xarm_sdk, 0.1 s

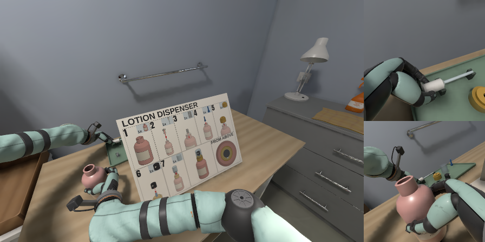R 461 347 63, 18 91 -36, 98 -19 1, 60, tips 13 4 104, 18 76 105, 4 76 105. L 687 438 27, 28 -56 -78, -74 -64 19, 7, tips 13 -25 103, 14 -52 104, 5 -37 59. Base. Camera 236 15 463, 83 12 -54, 13 -99 -3
right.set_servo_cartesian([461.0, 347.0, 62.9, 178.8, -68.9, 79.9])
right.set_gripper_position(628)
right.move_thumb(12.9, 3.7, 104.5)
right.move_index(17.8, 75.6, 105.3)
right.move_middle(4.0, 76.1, 105.1)
left.set_servo_cartesian([687.2, 437.9, 27.0, 166.3, -36.4, -40.8])
left.set_gripper_position(78)
left.move_thumb(13.4, -24.5, 103.3)
left.move_index(13.8, -52.1, 104.1)
left.move_middle(5.4, -36.9, 59.2)
base.move(0.0, 0.0, 0.0)

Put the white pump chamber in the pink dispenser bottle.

right.set_servo_cartesian([460.7, 347.1, 62.7, 178.8, -68.9, 79.9])
right.set_gripper_position(472)
right.move_thumb(16.7, 50.7, 90.5)
right.move_index(17.3, 43.0, 99.4)
right.move_middle(4.8, 59.1, 102.1)
left.set_servo_cartesian([687.5, 438.0, 27.1, 166.3, -36.4, -40.8])
left.set_gripper_position(0)
left.move_thumb(13.6, -34.5, 100.6)
left.move_index(14.6, -42.5, 101.3)
left.move_middle(5.4, -36.9, 56.4)
